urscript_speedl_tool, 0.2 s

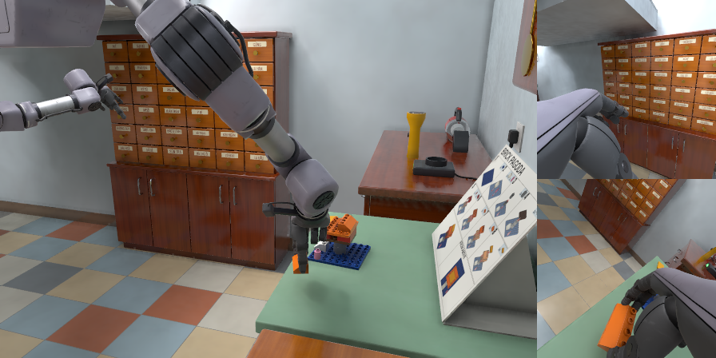R 66 428 841, 1 100 1, 3 -1 100, 57, tips 14 12 124, 24 84 125, 5 84 125, -12 41 58, -27 39 53. L -539 203 1587, 46 75 48, 41 30 -86, 96, tips 15 12 123, 26 -105 124, 5 -106 125, -16 -106 122, -40 -102 103. Base. Camera 496, 0 29 96, 100 1 0

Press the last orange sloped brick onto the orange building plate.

speedl(in_tool([-0.095, 0.189, -0.092, -0.03, 0.00, 0.36]), a=5) # right
rq_move(142) # right
set_thumb([0.000, 0.000, 0.000]) # right
set_index([0.000, 0.000, 0.000]) # right
set_middle([0.000, 0.000, 0.000]) # right
set_ring([0.000, 0.000, 0.000]) # right
set_little([-0.001, 0.004, -0.006]) # right
speedl(in_tool([0.000, 0.000, 0.000, 0.00, 0.00, 0.00]), a=5) # left
rq_move(0) # left
set_thumb([0.000, 0.000, 0.000]) # left
set_index([0.000, 0.000, 0.000]) # left
set_middle([0.000, 0.000, 0.000]) # left
set_ring([0.000, 0.000, 0.000]) # left
set_little([0.000, 0.000, 0.000]) # left
set_base([0.000, 0.000, 0.00])
